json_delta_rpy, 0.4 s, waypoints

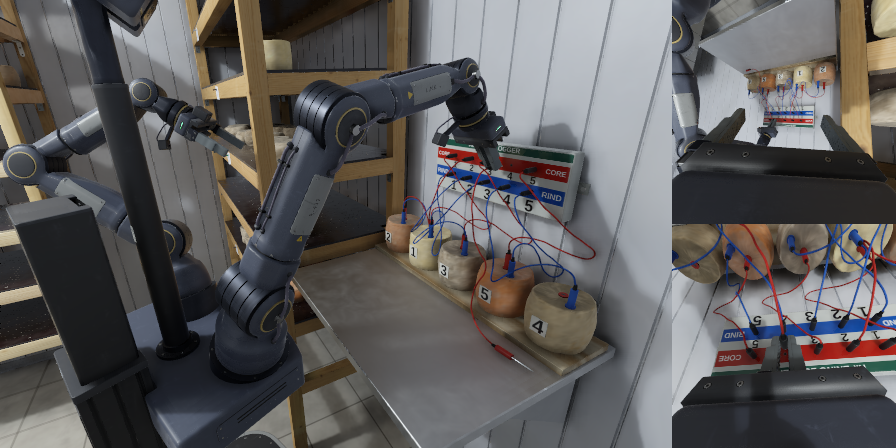R 598 -403 1237, 54 -21 -82, 36 93 0, 10. L 230 103 1292, 52 -63 -58, 77 64 0, 110. Base. Camera -213 -681 1404, 67 65 -36, 68 -73 -5

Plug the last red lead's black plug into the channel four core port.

{"right": {"position": {"x": 4.7, "y": -2.3, "z": -2.6}, "rotation": {"roll": -0.1, "pitch": -0.1, "yaw": 0.0}, "grip": 0.00}, "left": {"position": {"x": -0.2, "y": 0.2, "z": 0.0}}, "base": {"forward": -0.1, "left": 0.0, "turn_left": 0.0}}
